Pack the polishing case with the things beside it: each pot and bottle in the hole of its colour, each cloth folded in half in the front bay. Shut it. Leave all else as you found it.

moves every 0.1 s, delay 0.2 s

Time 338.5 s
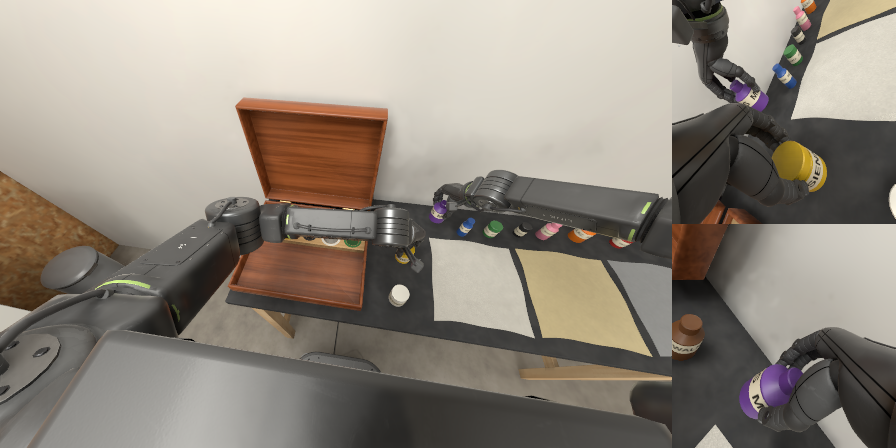C555 R579626354500600501487499599039t513511605i520563605m505562605r491535547l482535543e616548273 L546628321500600500421500438036t513486605i520438605m505438605r492464547l482465543e453585309 E508555

R444495488499494500500 L443499517500495500500e448494496
R443496488500494501500 L443500517500495500500e448492493
R443496488500494501500 L443500517500495500500
R443497488500494501500 L443499517500495500500
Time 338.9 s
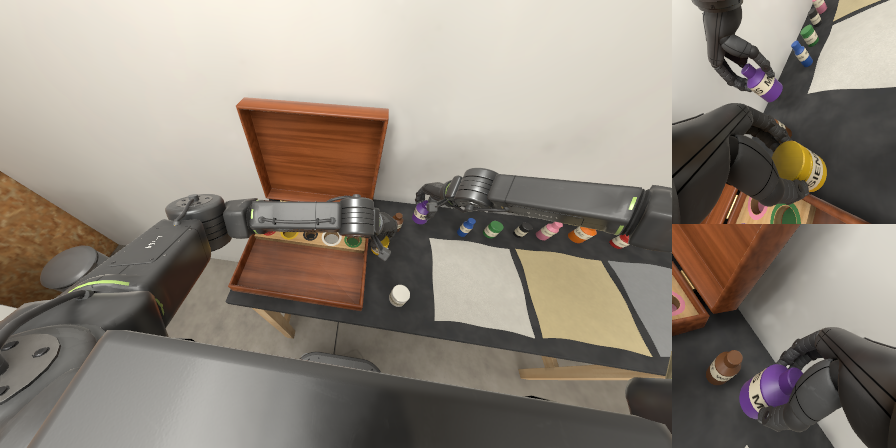C555 R563623350500600500481500598039t513511605i520563605m505562605r491535547l482535543e614547276 L530627326500600500425500434036t513486605i520438605m505438605r492464547l482465543e438583309 E508555

R443498491500494500500e474503526 L443499517500495500500
R442499494500494500500e470502528 L443500517500494500500
R442500499500494500500 L443500517500494501500
R443501504500495500500 L443500517500494501500
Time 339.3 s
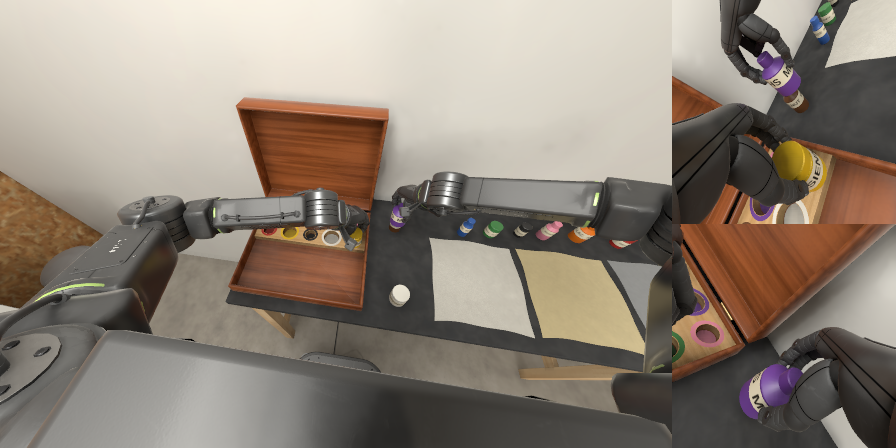C555 R545623347500600500475500597039t513511605i520563605m505562605r491535547l482535543e609548282 L512627332501600500429500430036t513486605i520438605m505438605r492464547l482465543e422580306 E508555

R444502509500495501500 L443499517500495500500
R446503513501495501500 L443499517500495500500
R446505516501495501500 L443500517500495500500
R447506518501496500500 L444501517500495500500
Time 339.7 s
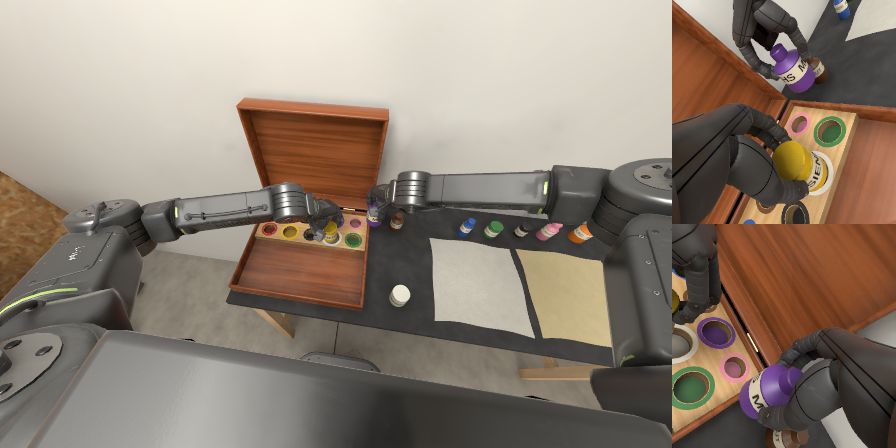C555 R528623349500600499469501595039t513511605i520563605m505562605r491535547l482535543e598550291 L495627338501600500433500426036t513486605i520438605m505438605r492464547l482465543e408576300 E508555

R449509519500496500500 L446506517500495500500e472483480
R452514518500496500500 L448512517
R460520516 L454519516500497501500
R469525512t502520496i498490498m501492498r500501500 L462523513
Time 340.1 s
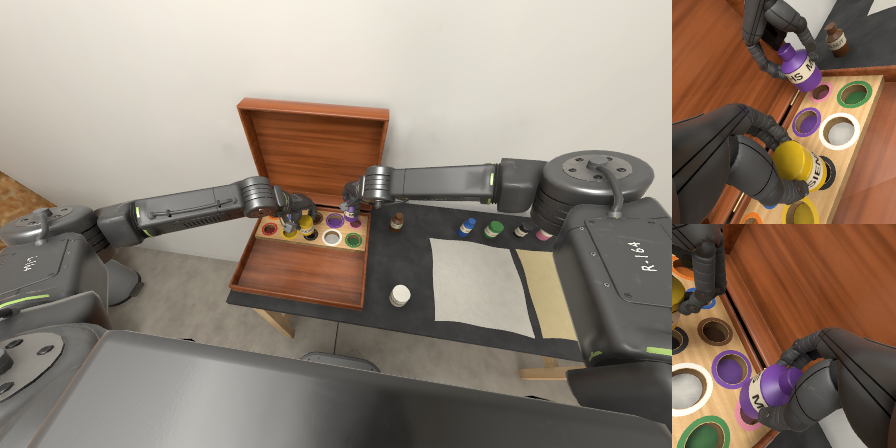C555 R512626355500600499465501594039t513511605i520563605m505562605r491535547l482535543e584553299 L478628343501600500437500422036t513486605i520438605m505438605r492464547l482465543e397571292 E508555

R479524508 L473521509
R488519504 L482516506
R495511502
L496504501
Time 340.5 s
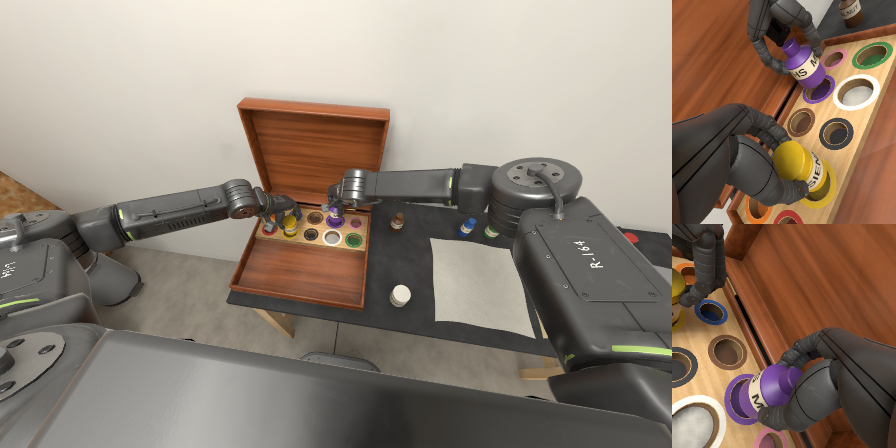C555 R502633359500600499463501593039t513511605i519563605m506563605r491536547l482535543e572558302 L466635348501600499438500421036t513486605i520438605m505438605r492464547l482465543e393569288 E508555

R501501499501500500500 L499501499
R501500499
hold
hold
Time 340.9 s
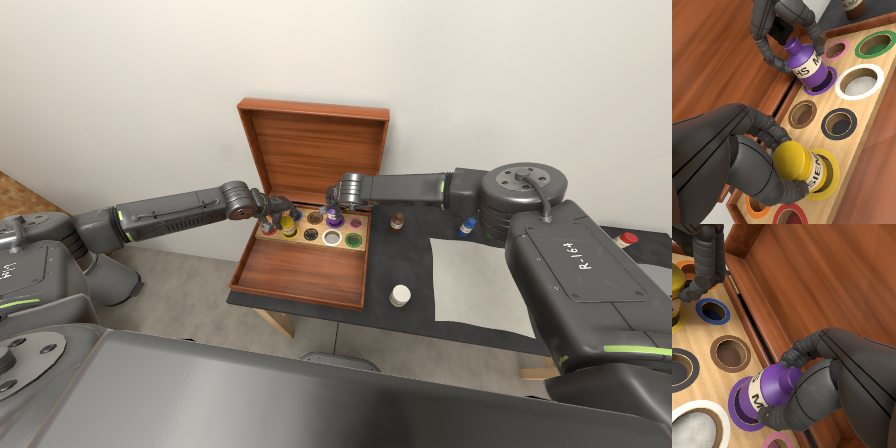C555 R501635359500600500463500593039t513511604i519563605m506563605r491536547l482535543e569560302 L464637349500600500438500421036t513486605i520438605m505438605r492464547l482465543e392570287 E508555

hold
R501499498
hold
L502498498
L503498498
hold
L503499498
hold
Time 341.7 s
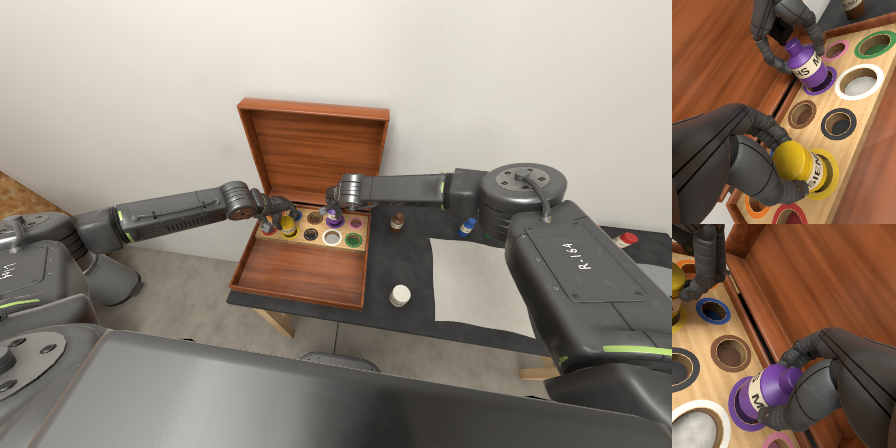C555 R501635359500600500463500593039t513511604i519563605m506563605r491536547l482535543e569561302 L464637348500600500438500421036t513486605i520438605m505438605r492464547l482465543e392570287 E508555

hold
hold
hold
R502499499t500519497 L500499499
R504499499
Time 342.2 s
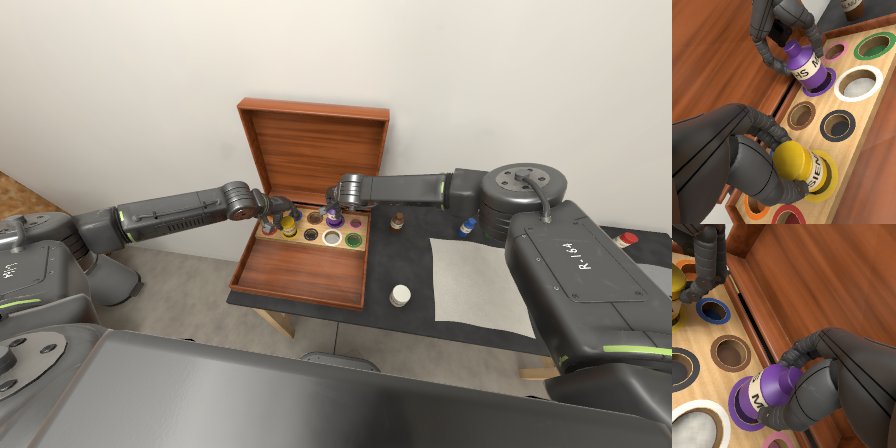C555 R501635359500600500463500593039t513511604i519563605m506563605r491536547l482535543e569561302 L465637348500600500438500421036t513486605i520438605m505438605r492464547l482465543e393570287 E508555

R504501499
R503503498
R502504498 L501501499
R501504498 L501502499
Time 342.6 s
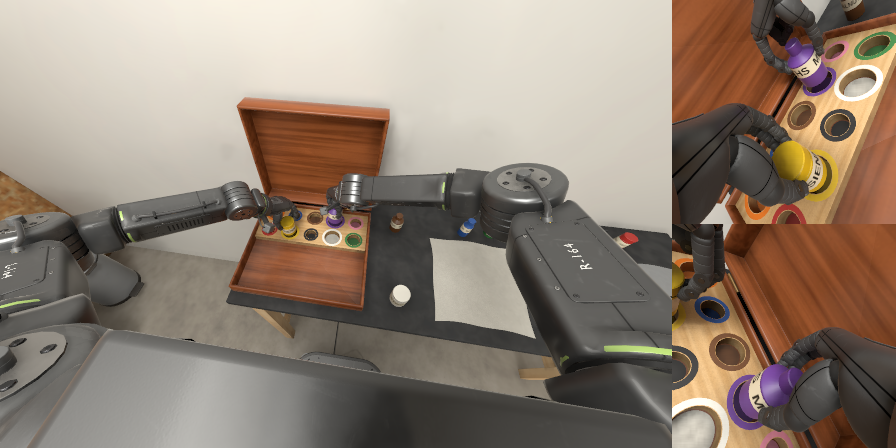C555 R501636359500600500463500593039t513511605i519563605m506563605r491536547l482535543e570561302 L464637348500600500438500421036t513486605i520438605m505438605r492464547l482465543e393570287 E508555

R500503498 L501503499
R500503499 L501503499
R501503499 L501503498
R501503499 L501503498
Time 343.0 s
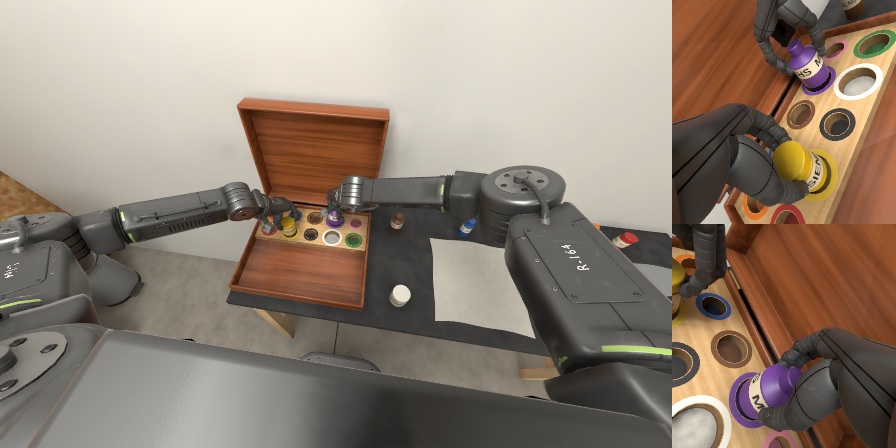C555 R501637359500600500463500593039t512511605i519563605m506563605r491536547l482535543e570562302 L464637348500600500438500421036t513486605i520438605m505438605r492464547l482465543e393570287 E508555

R501503498 L501503498
R501503498t502520496 L501503499
R501504499 L500504499
R501505499 L500505499
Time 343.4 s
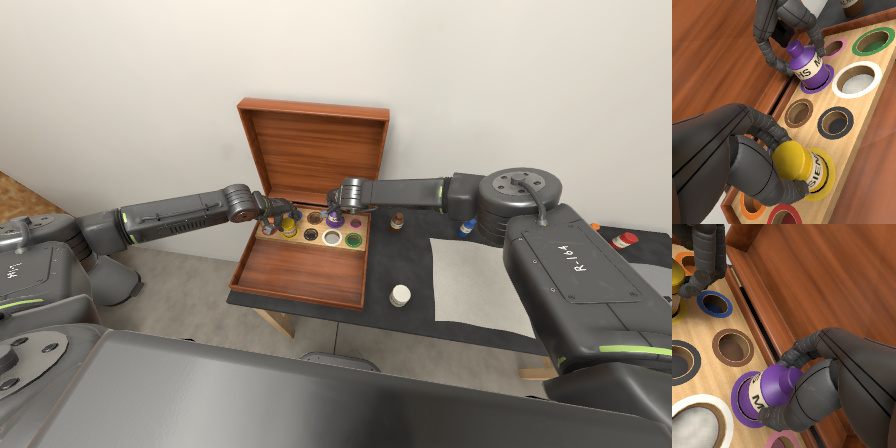C555 R501639359500600500463500593039t512511605i519563605m506563605r491536547l482535543e569562302 L465639348500600500438500421036t513486605i520438605m505438605r492464547l482465543e393571287 E508555

R501505499 L500505499t500483496
R501505498 L501505499
R500505498 L501505498
R500504498 L501504498
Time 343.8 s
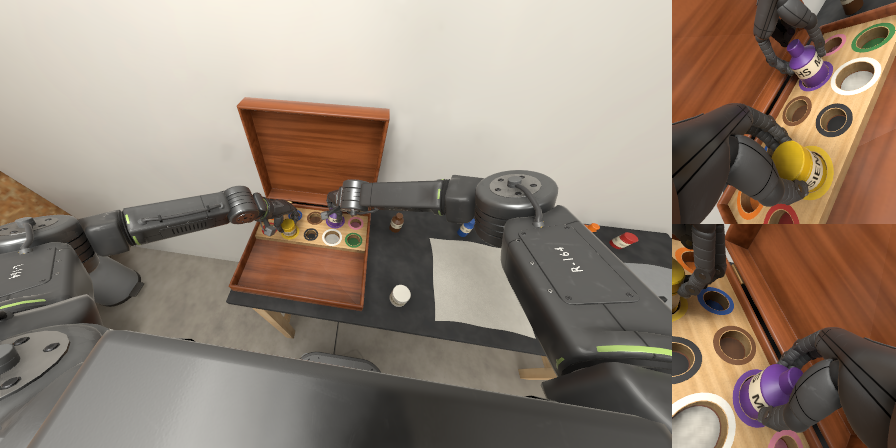C555 R501640359500600500463500593039t513511604i519563605m506563605r491536547l482535543e569563302 L464640348500600500438500421036t512486604i520438605m505438605r492464547l482465543e393571287 E508555

R500503499 L501504498
R501502499 L501503499
R501502499 L501502499
L501501499
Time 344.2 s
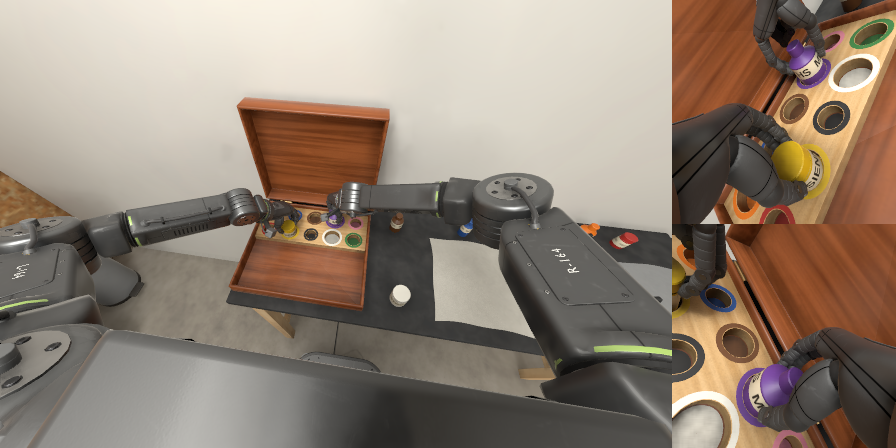C555 R501642359500600500463500593039t513511604i519563605m506563605r491536547l482535543e568565301 L464642348500600500438500421036t512486604i520438605m505438605r492464547l482465543e394572287 E508555

R501501498 L501501499
R501501498 L501501499
R501502498 L501501499
L501501498
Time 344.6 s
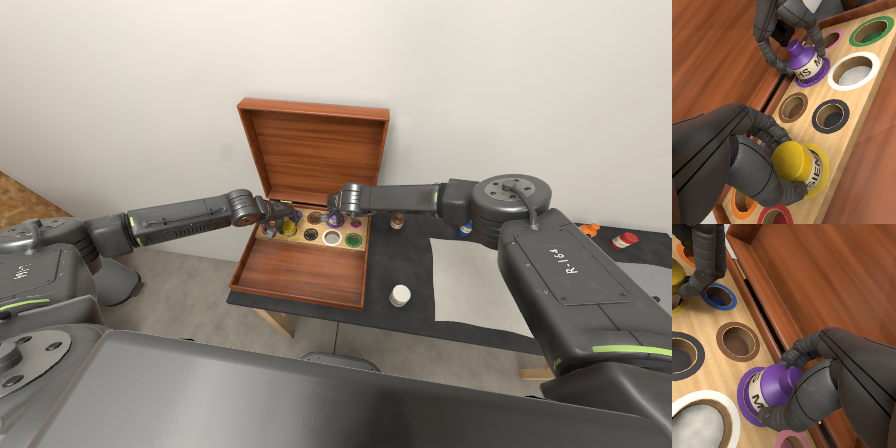C555 R501643359500600500463500593039t513511604i519563605m506563605r491536547l482535543e568565301 L464643348500600500438500421036t512486604i520438605m505438605r492464547l482465543e394573287 E508555

Lt502483497i499509498
hold
L501500499
hold
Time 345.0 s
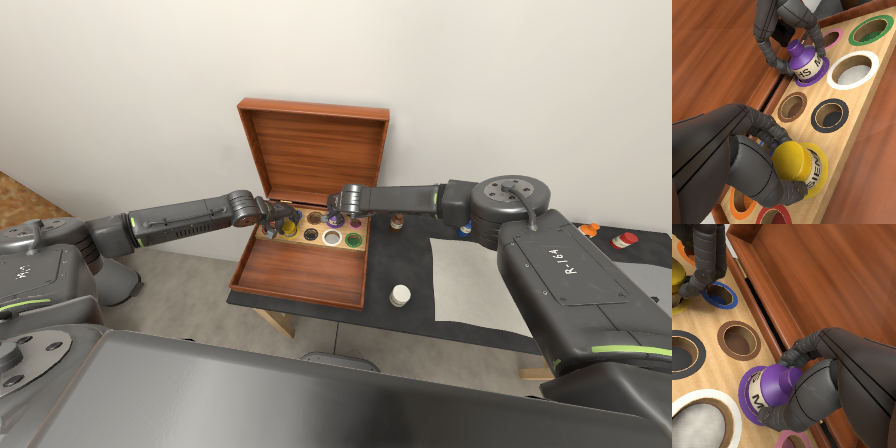C555 R501643359500600500463500593039t513511604i519563605m506563605r491536547l482535543e568566301 L464644348500600500438500421036t512486604i520438605m505438605r492464547l482465543e394573288 E508555

hold
R501500499t501514498i500493499m499494498 Lt501488498i499506499m500505498
Rt500504500i500498500m500498500 Lt500496500i500502500m500502500
Rt500499500i500501500m500501500 Lt500501500i500499500m500499500
Rt500499500i500502500m501502500 Lt500501500i500498500m500498500
Rt500499500i500502500m500502500 Lt500501500i500498500m500498500
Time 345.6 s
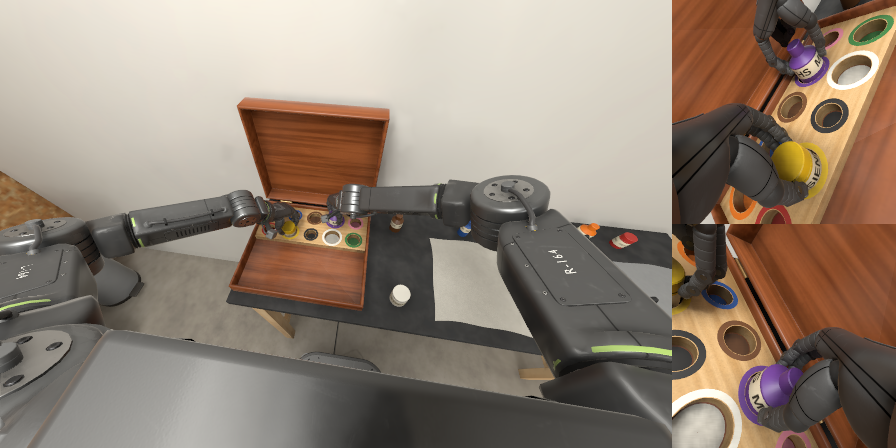C555 R501643359500600500463500593042t513509605i520564605m505564605r491536547l482535543e568566301 L465644349500600500438500421039t512488604i520437605m505438605r492464547l482465543e394573288 E508555

Rt500498500i500502500m500502500 Lt500502500i500497500m500497500
Rt500495500i500506500m500507500r500500501l500500501 Lt500506500i500494500m500493500r500500501l500500501
Rt500494500i500508500m500509500 Li500493500m500492500r500501503l500501503
Rt500497500i500507500r500498505l500498504 Lt501503500
Rr500499503l500499503 Li500497500r500501505l500501504
Rr500498504
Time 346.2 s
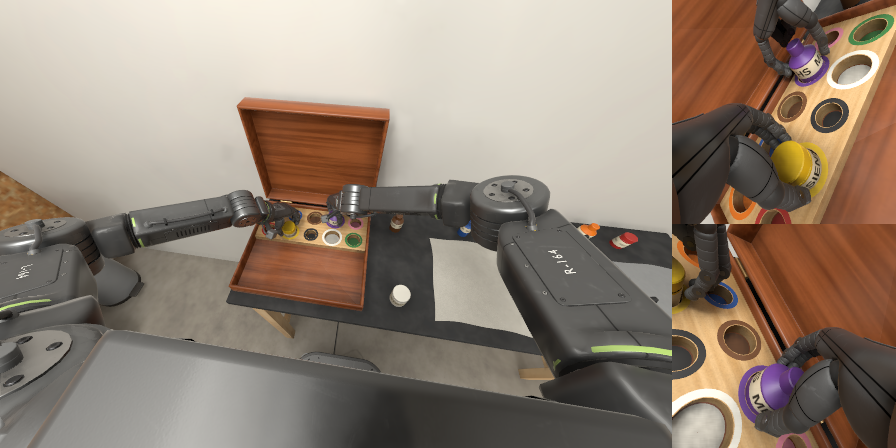C555 R501643359500600500463500593053t513505605i520571605m506571605r491536548l482535544e568566301 L465644348500600500438500421050t512493604i520431605m505431605r492465548l482466544e394573288 E508555

Rm499502500r500499503l501500501 Lr500500503l500500502
Rl501500501 Lr500500502l501500501
Rr500500502l500500501 Lr500500502l501500501
Rl500500501 Ll500500501
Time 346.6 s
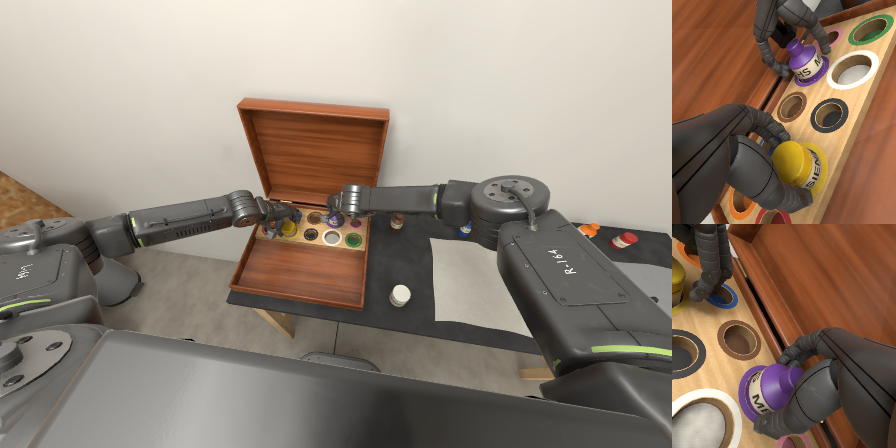C555 R501643359500600500463500593058t513504605i520574605m505574605r492533553l482534547e568566301 L465644348500600500438500421053t513494604i520428605m505428605r492466553l481467548e394573288 E508555

Rr500500501l500500501 Ll500500501
Rr500500501l500500501
hold
Ll500500501
Rl501500501
R502499499
hold
Rl500499500
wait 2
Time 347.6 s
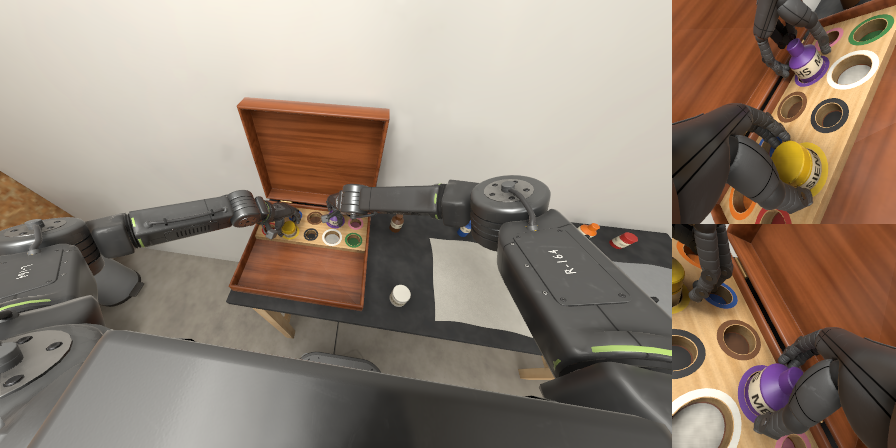C555 R502643359500600500463500593058t513504605i520574605m505575605r492533555l482533550e568566301 L465644348500600500438500421053t513494604i520428605m505428605r492466555l482467550e394573288 E508555

R501494498t500497500i500503500m501503500 Lt500503500i500497500m500497500
R501486498
R501470499t500498500
R503457498
R508452490500498500500 L501493498
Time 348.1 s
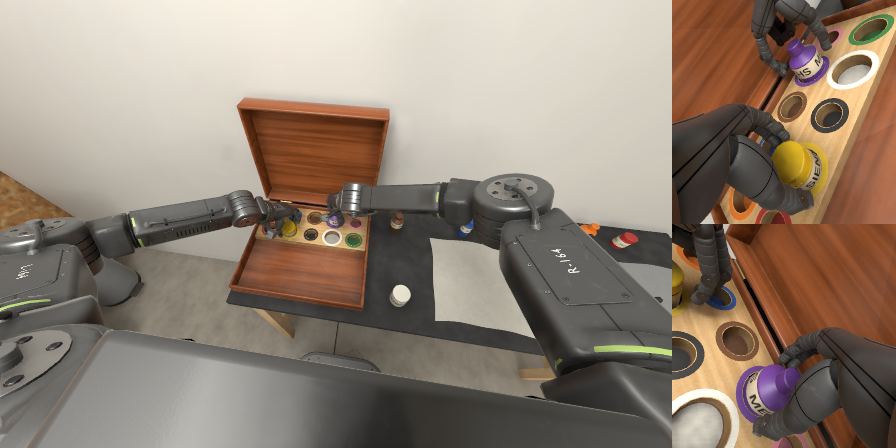C555 R502641359500600500463500593063t513501605i520577606m506577605r492533555l482533550e569565301 L465644348500600500438500421058t513496604i520425605m505426605r492466555l482467550e394573288 E508555

R515455480500496500500 L501484498
R523468468500493500500 L502466499
R529480459500491500500 L506453499
R533491453500490500500 L519450498500501500500
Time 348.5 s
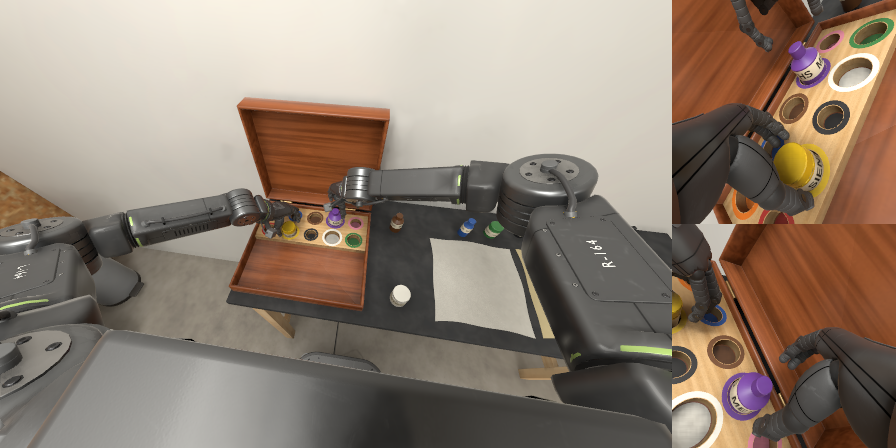C555 R504628356500600500461499592063t513501605i520577605m506578605r492533555l482533550e574556302 L465641348500600500438500421059t513497604i520425605m505425605r492466555l482467550e394572287 E508555

R535496450499490500500 L535457496500502500500e511491518
R536498449499489500500e544492477 L551469495500503500500
R536499450499489500500e544492474 L560479495500504500500
R536499449499489500500e542491472 L565486495500504500500
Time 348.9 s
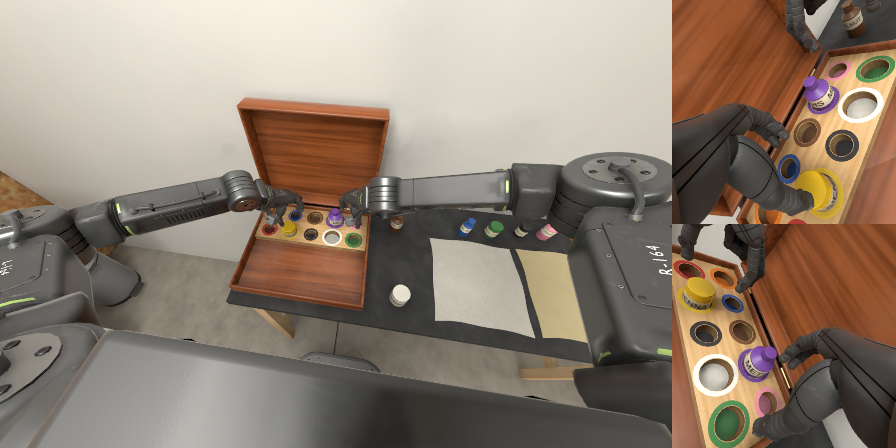C555 R514624343500600501452499588063t513501605i520577605m506578605r492533555l482533550e589552297 L471627348501600500438500422059t513497604i520425605m505425605r492466555l482467550e393568289 E508555

R535500449499489500500 L566489495500504500500
R535501449499489500500 L567490495501504500500
R534503449499490500500 L567491495501504500500
R534507450499490500500 L567493496501504500500
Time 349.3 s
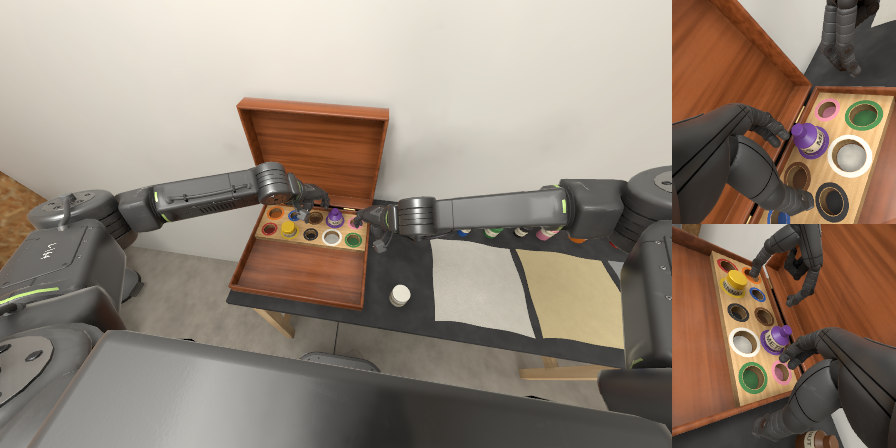C555 R524624328500600501442499581063t513501605i520577605m506578605r492533555l482533550e602549288 L490622347500600499434500425059t513497604i520425605m505425605r492466555l482467550e404570299 E508555

R533512450499491500500e536512456 L567494498500504500500
R531519451499491500500e535522451 L567497500500504500500
R529524453500492500500e530527450 L567499501500505500500
R527526458500493500500e524526452 L566502503501505500500
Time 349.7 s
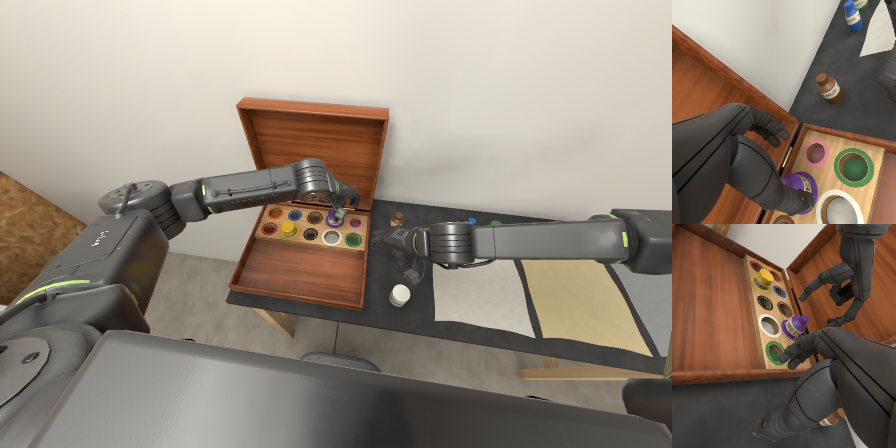C555 R535626313500600500434499575063t513501605i520577605m506578605r492533555l482533550e614550276 L511620347500600500431500427059t513497604i520425605m505425605r492466555l482467550e420574308 E508555

R523525463500494499500e518519460 L565504505501505499500
R517520472e512513470 L563508509501505499500
R511514480 L560513513501504499500
R506508488 L552519517
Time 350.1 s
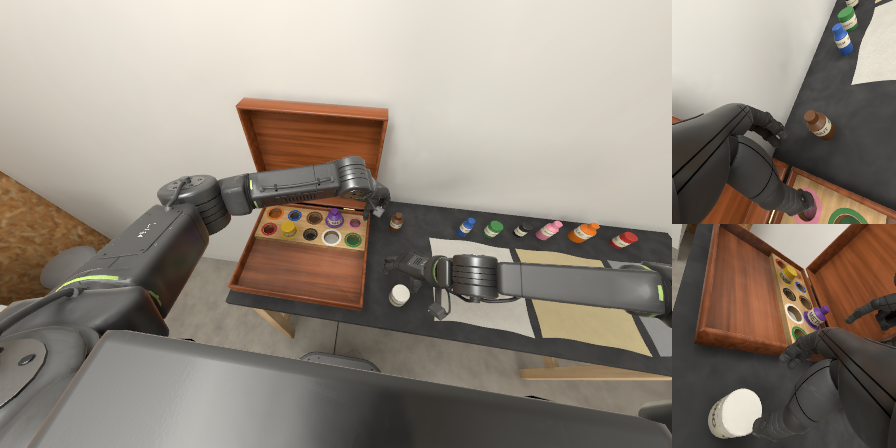C555 R543634300500600501428499570063t513501605i520577605m506578605r492533555l482533550e623558261 L531621348499600499427499431059t513497604i520425605m505425605r492466555l482467550e438575313 E508555

R502504494500499500500 L543523519
L531521516
L520516512
hold
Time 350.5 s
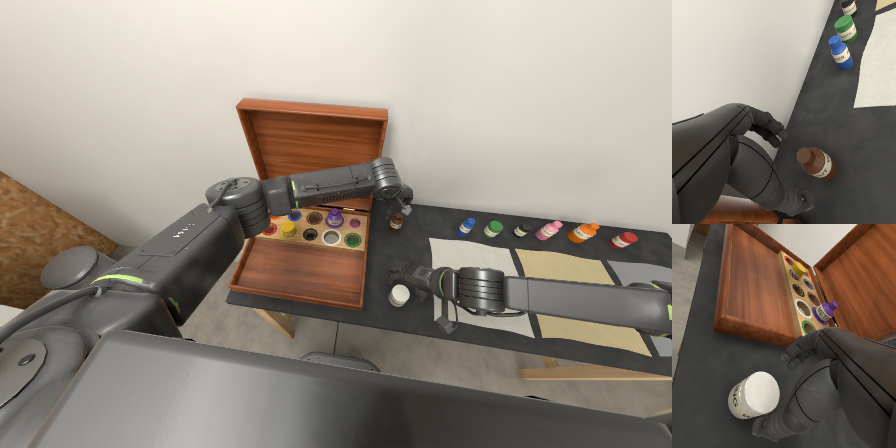C555 R545637296500600500427500569063t513501605i520577605m506578605r492533555l482533550e625560256 L548627353499600499425499433059t513497604i520425605m505425605r492466555l482467550e457576313 E508555

L503504504
hold
hold
hold
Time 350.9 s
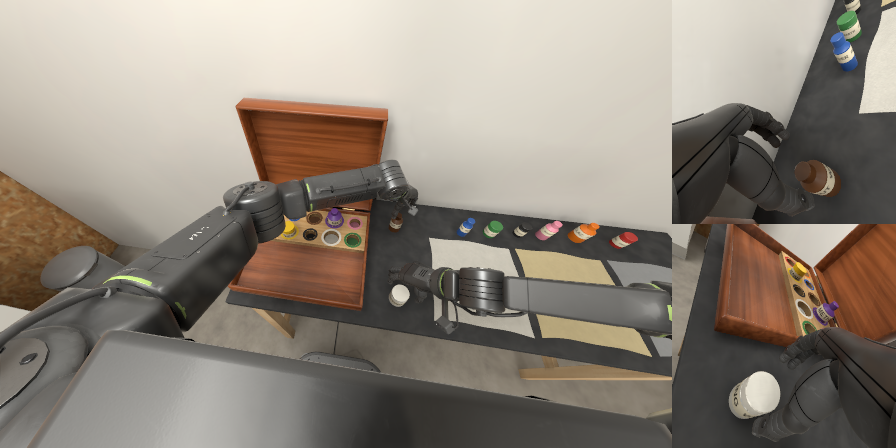C555 R545637296500600500427500568063t513501605i520577605m506578605r492533555l482533550e625560256 L552631356500600500425500433059t513497604i520425605m505425605r492466555l482467550e465577312 E508555

hold
R499499499
hold
R498499499 L497499499
R497499499 L496499499
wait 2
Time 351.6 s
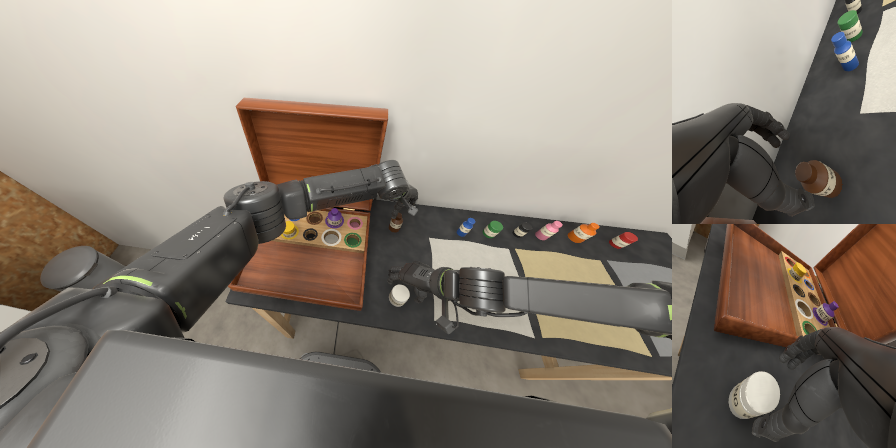C555 R545637296500600500427500568063t513501605i520577605m506578605r492533555l482533550e625560256 L552631356500600500425500433059t513497604i520425605m505425605r492466555l482467550e465577312 E508555

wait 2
R499501500t500502500i500498500m500497500 L499502499t500496500i500504500m500503500
R499504500t500505500 L499506499i500502500m500502500
R498508500t500502500i500499500 L499513499t500490500i500505500m500505500r500500499l501500498
R498512500t500505500i500498500m500497500 L498519500t500499500i500501500m500501500r500501501l501500500
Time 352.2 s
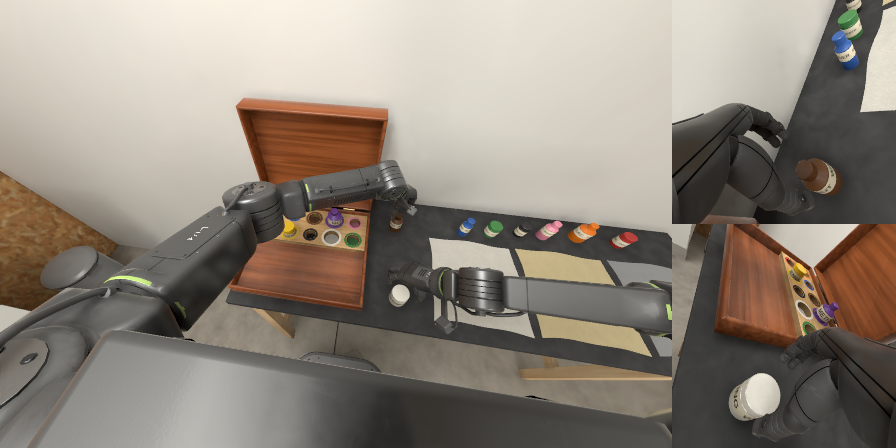C555 R545637296500600500427500568063t513502605i520577605m506577605r492533555l482533550e625560256 L551631356500600500426500433058t513496604i520426605m505426605r492466555l482467550e464578312 E508555

R498514500t500499500i500499500m499500500e497512501 L498524500t500493500i500505500m500504500r500501500l500500499
R498515500m500501500e497513500 L498525500t500503500i500499500m501500500r500500501l500500501
R498514500m500501500e497513500 L498524499i500499500
R498513500 L499522499t500504500m500499500
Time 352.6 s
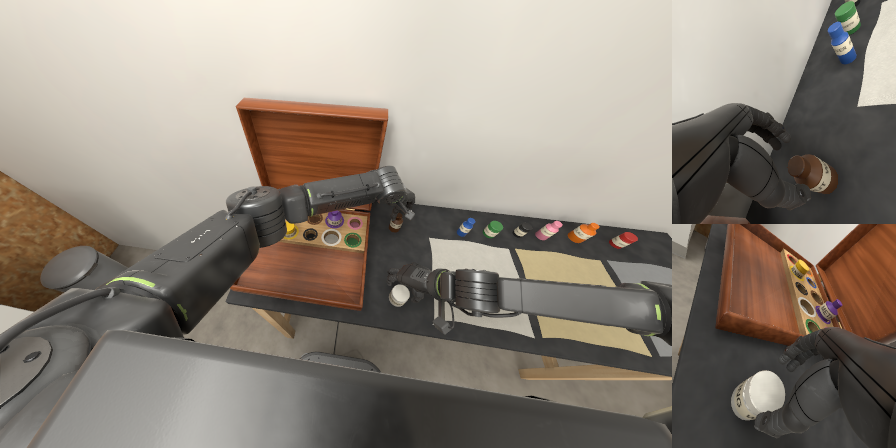C555 R545640297500600500427500568056t513506605i520574605m505574605r492533555l482533550e624562257 L551636356500600500425500433048t513490605i520430605m505429605r492467555l482467549e466580310 E508555

R499510499 L499517499
R499507499 L499512499
R499504499
hold
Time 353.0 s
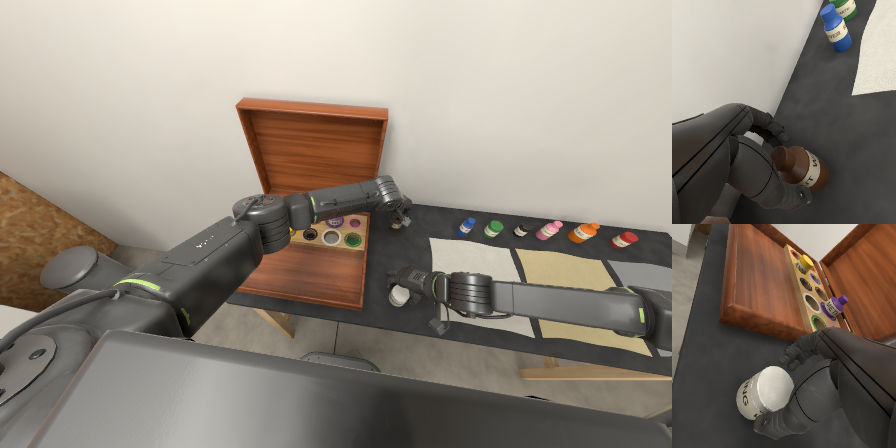C555 R544644297500600500427500568058t513504605i520574605m505575605r492533555l482533550e623566257 L551643356500600500425500433050t513492605i520429605m505429605r492466556l482467550e468583308 E508555

hold
hold
hold
Rt500505500i500496500m500495500 Lt500495500i500505500m500505500
hold
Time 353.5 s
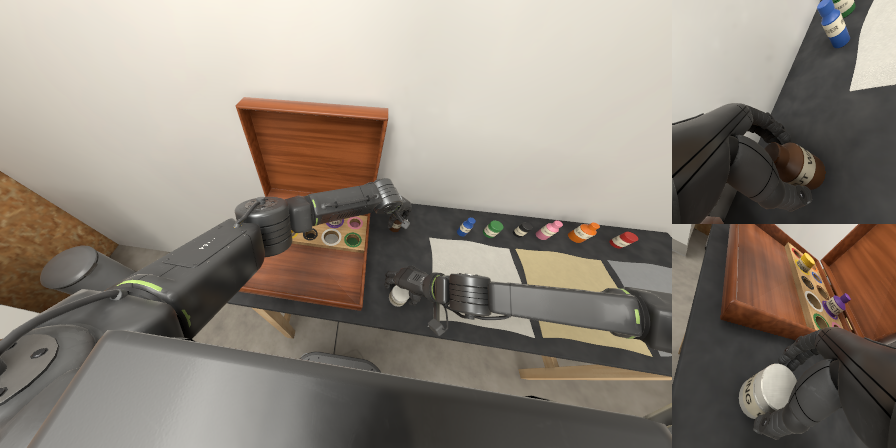C555 R544645297500600500427500568058t513504605i520574605m505575605r492533555l482533550e623566257 L551645356500600500425500433051t513492605i520429605m505429605r492466556l482467550e468583308 E508555

Ri500496500m500495500 Lt500495500i500505500m500505500
Rt500504500i500496500m500495500 Lt500496500i500505500m500505500
Rt500504500i500495500m500495500 Lt500496500i500505500m500505500
Rt500504500i500495500m500495500 Lt500496500i500505500m500505500
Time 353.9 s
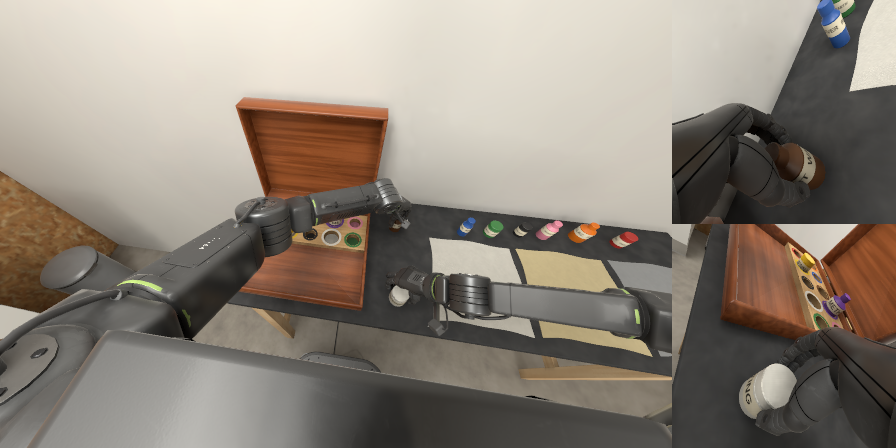C555 R544645297500600500427500568049t513508605i520570605m505570605r492533555l482533550e623566257 L551645356500600500425500433040t513487605i520434605m505435605r492466556l482467550e468583308 E508555

Rt500499500i500495500m500495500 Lt500496500i500505500m500505500
Ri500495500m500495500 Lt500499500i500501500m500501500
Rt500505500i500499500m500499500 Lt500492499i500503499m500502499r500500499l500500499
Rt501514499i500498500m500498499r500501498l500501499 Lt501485497i499506499m500505498r500500497l500500498
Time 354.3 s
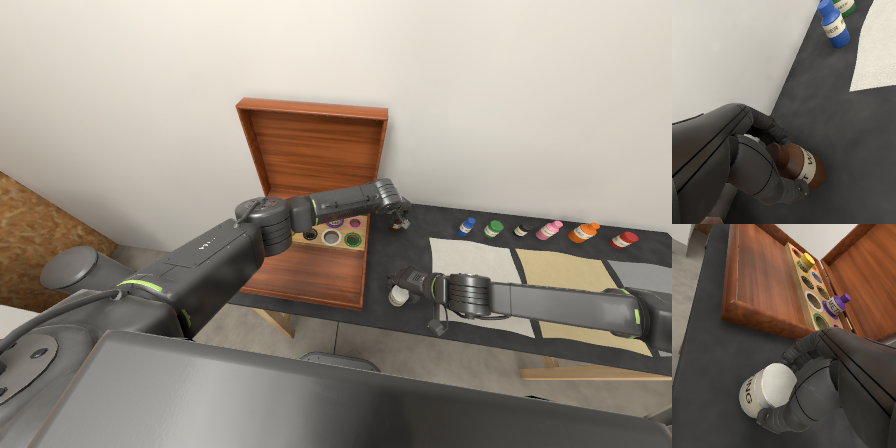C555 R544645297500600500427500568043t513509605i520565606m505564605r492533555l482533550e623566257 L551645356500600500425500433034t513486605i520439606m505440606r492466556l482467550e468583308 E508555

Rt501521497i500495499m500495498r500500497l501500498 Lt501481495i499508498m500508497
Ri499492499m500492498l501500498 Li499509498l501500498
Rt501519496i499489498m500489497r500500498l501500498 Lt501482496i499511498m500510497r500500498l501500498
Ri499488498r500500498l501500498 Lr500500498
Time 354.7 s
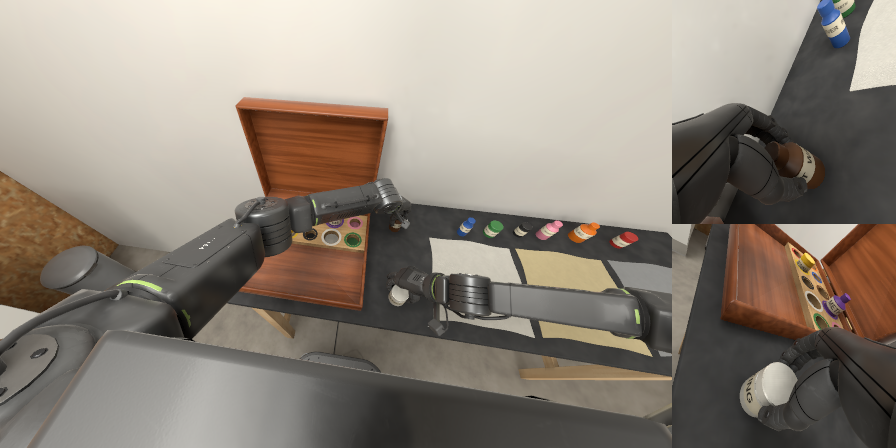C555 R544645297500600500427500568040t513512605i520565606m505565605r492534553l482533548e623566257 L551645356500600500425500433031t513483604i520439605m505439605r492466553l482467548e468583308 E508555

Rr500500498 Lr500500498l500500498
Ri499489498r500500498l500500498
Li499509498r500500498l500500498
Ri498490498r500500498l500500498
hold
Lt502481496r500499498l500499499
hold
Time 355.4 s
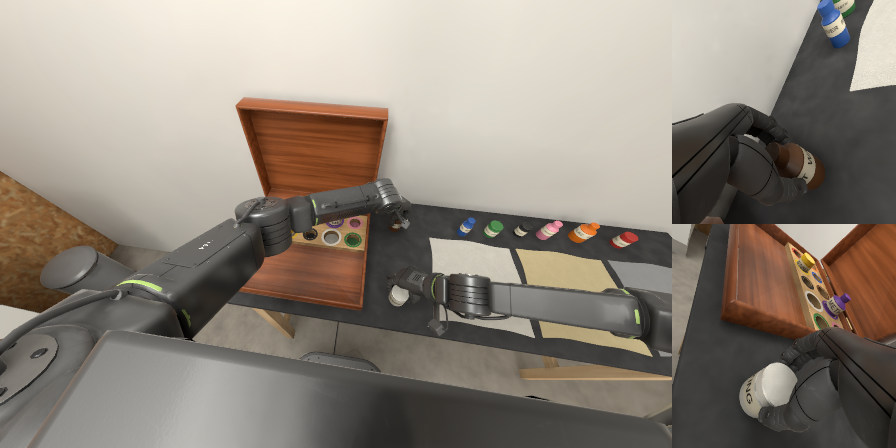C555 R544645297500600500427500568039t513512604i520564605m506564605r492533550l482533545e623566257 L551645356500600500425500433031t512484604i521440605m505440605r492466550l482467545e468583308 E508555

Rt502520496r500501499l500501499
hold
R499498499 L498496499i498509498r499499499l500499499
R499496499 L498490498e498493504
R499491499r500501499l500501500 L498477496
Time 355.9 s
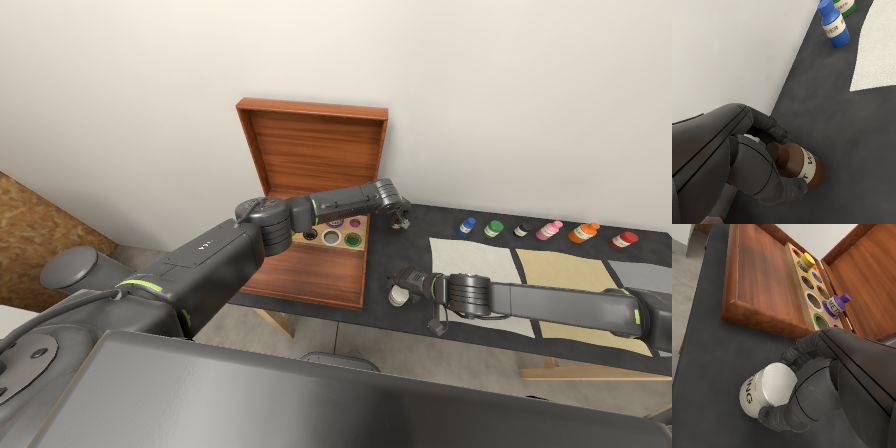C555 R544645297500600500427500568039t513512604i520564605m506564605r492534548l482534543e623566257 L551645356500600500425500433031t513484605i521440605m505440605r492465548l482466544e468583308 E508555

R499485499 L498461494
R499480499 L494449491
R499477499 L487444489500499500500
R498476499r499501500 L474451486499497500500
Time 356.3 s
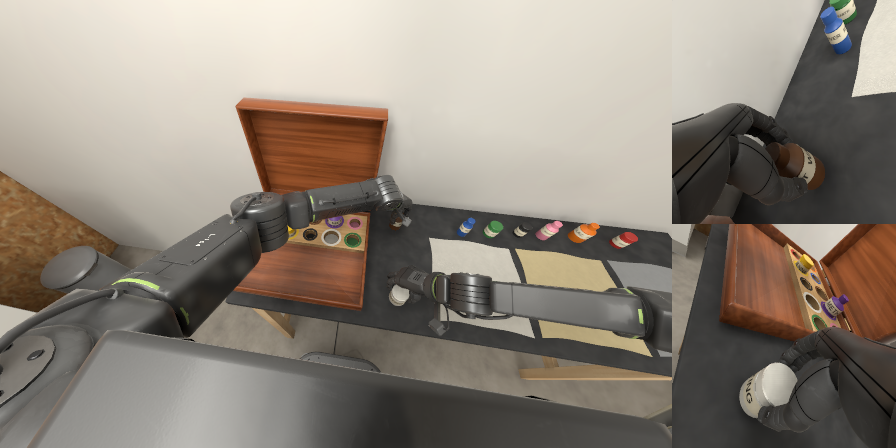C555 R544644297500600500427500568039t513512604i520564605m506564605r492535547l482535543e623565256 L551640356500600500426500433031t513484605i520440605m505440605r491465547l482465543e466581310 E508555

R498476499 L459463484499494500500e452489509
R498476500 L447476484499493500500e445493505
R498477500 L440485484499492500500e441495501
R497477502 L437491487499491500500
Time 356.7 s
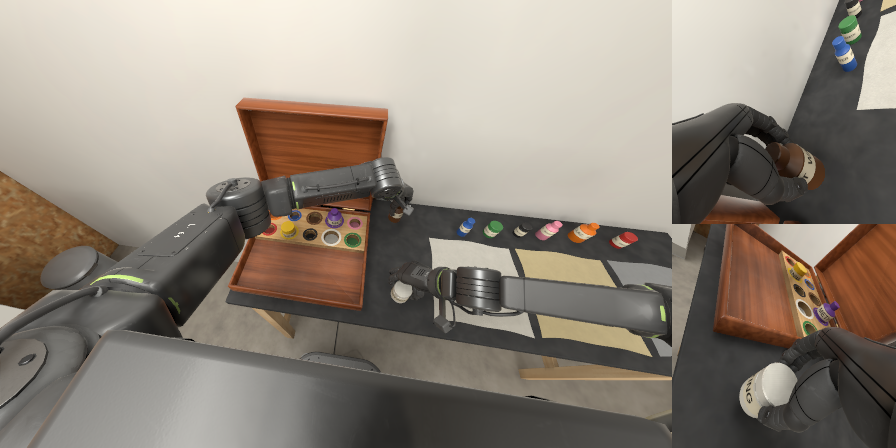C555 R544637297500600500427500568039t513512604i520564605m506564605r491536547l482535543e624562255 L545625352500600500427500431031t513484605i520440605m505440605r491465547l482465543e455576314 E508555

R496478505499501499500 L436494491499490500500
R493481508499502500500 L436496496499490500500
R491484512500503500500 L436498502499490501500
R489488515500503500500 L435499507500490501500
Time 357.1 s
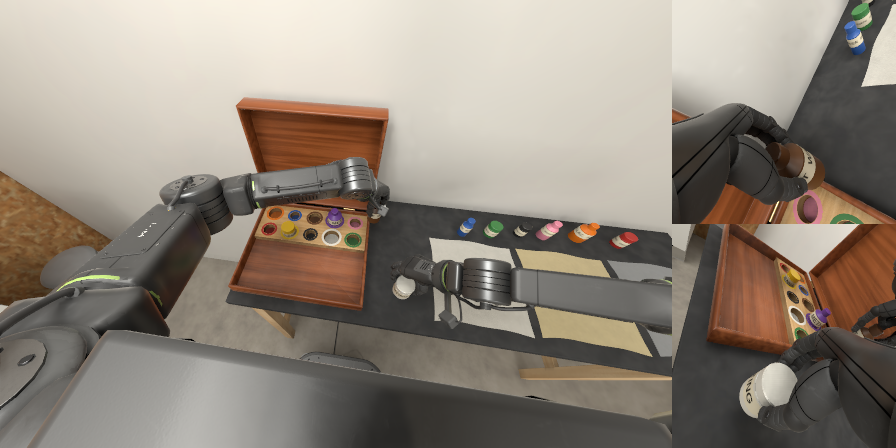C555 R544630298500600500427500569039t513512604i520564605m506564605r491536547l482535543e625558255 L527620348501600500434501425031t513484605i520440605m505440605r491465547l482465543e437575313 E508555

R488492517500504500500 L435501510500490501500
R487495518500504500500 L436502513500490500500e455492482
R486497518500504500500 L438503515500490500500e459490482
R487498518500504500500 L443508520499491500500
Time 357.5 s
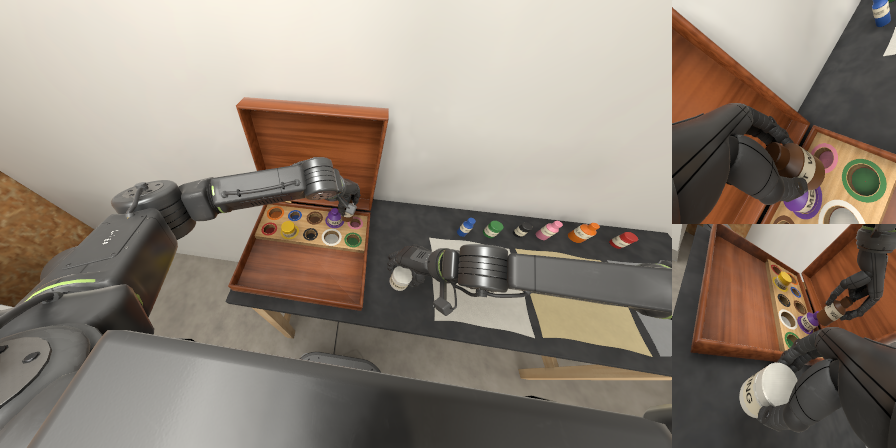C555 R541625302500600500429500571039t513512604i520564605m506564605r491536547l482535543e624557260 L508620350500600500442500418031t513484605i520440605m505440605r491465547l482465543e421575308 E508555

R487498518501504500500 L451515526500493501500
R488498517501504500500 L463525528
R489498516 L476534523
R491498513500503500500 L487535515500499500500
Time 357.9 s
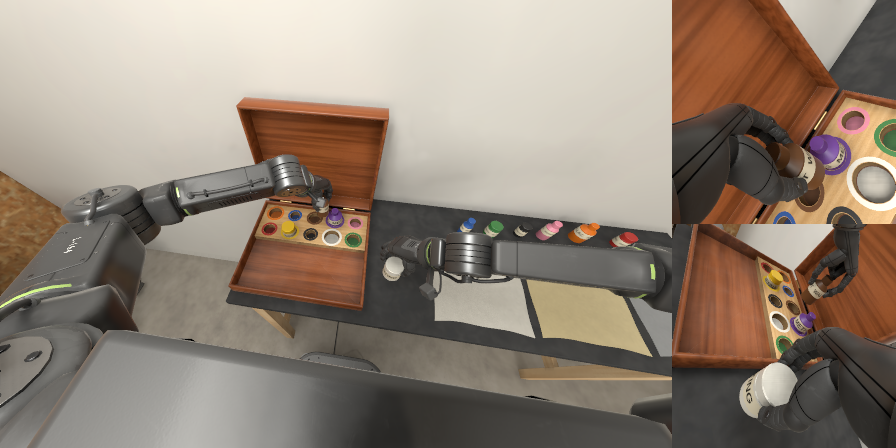C555 R538625308500600499433500574039t513512604i520564605m506564605r491536547l482535543e621558266 L490622356501600500451500413031t513484605i520440605m505440605r491465547l482465543e410572303 E508555

R493499509 L494529507
R496499505500502500500 L498520502
hold
R499499500
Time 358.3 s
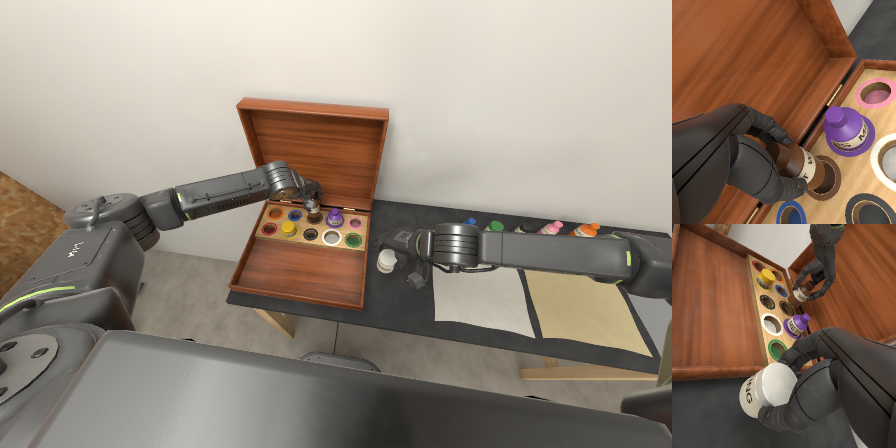C555 R534624313500600500435500576039t513512604i520564605m506564605r491536547l482535543e618558270 L484633362500600499452499412031t513484605i520440605m505440605r491465547l482465543e410575301 E508555

hold
hold
hold
hold
